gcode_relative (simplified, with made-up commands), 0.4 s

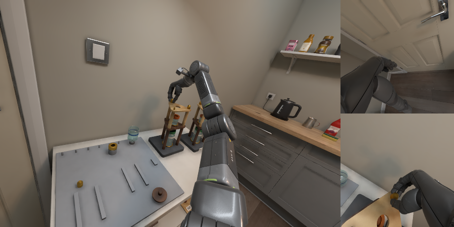R 378 -771 291, 2 1 -100, 87 -50 2, 9, tips 15 33 124, 24 57 126, 7 57 125, -10 43 56, -22 42 51. L 568 79 382, 0 0 -100, -100 0 0, 96, tips 15 12 123, 21 -106 124, 4 -106 125, -13 -107 122, -28 -104 102. Base. Head -68 17. Camera 162 -90 496, 27 -89 -38, -90 -37 23

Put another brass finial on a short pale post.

T1 G91 G1 X3.5 Y-2.9 Z-0.4 A0.0 B0.0 C0.0 S0.0
